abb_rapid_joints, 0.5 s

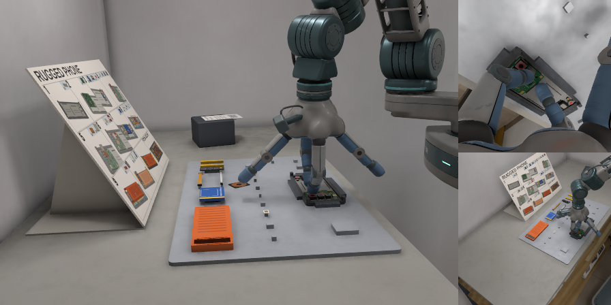R joints 39 -89 27 106 7 50 129, 443 162 34, 1 -10 -99, 11 -99 10, 10, tips 0 -14 158, 124 0 138, 0 15 157, -125 0 138. Torso joints 536. Camera 524 933 286, 9 -97 -24, -100 -8 -4
MoveAbsJ [38.7,-89.5,27.3,106.0,6.7,50.5,129.1], vmax, fine, tool0;
g_MoveTo 9.9;
Set_thumb [0.0,-14.4,157.6];
Set_index [124.4,0.0,137.8];
Set_middle [0.0,14.5,157.5];
Set_ring [-124.6,0.0,137.6];
Set_torso [536.1];

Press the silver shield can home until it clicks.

MoveAbsJ [38.6,-89.3,28.4,106.2,6.5,49.3,129.2], vmax, fine, tool0;
g_MoveTo 11.6;
Set_thumb [0.0,-15.3,158.3];
Set_index [124.7,0.0,138.0];
Set_middle [0.0,14.8,157.5];
Set_ring [-124.9,0.0,137.8];
